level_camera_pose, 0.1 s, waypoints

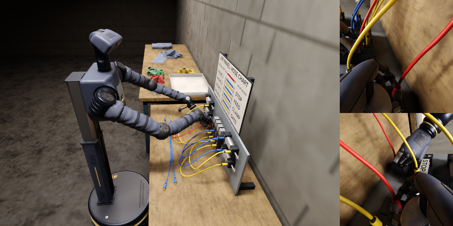R 293 860 1153, 65 76 -2, -8 10 99, 2, tips 21 35 106, 18 58 107, 6 45 62, -10 43 55, -22 42 50. L 278 930 1309, 66 75 6, -9 0 100, 2, tips 19 -34 107, 19 -58 108, 7 -45 62, -10 -43 56, -22 -42 51. Base. Camera 989, 1 54 84, 100 -1 0
R573715538565576498492510599002t500500500i500500500m500500500r500500500l500500500 L570732577566575506491500600002t500500500i500500500m500500500r500500500l500500500 B500500500

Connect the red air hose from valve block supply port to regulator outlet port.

R576715537570571499492510599000t501522486i505480486l500499500 L573732579569572507490500600000t502477485i505522484r500500499 B501500500
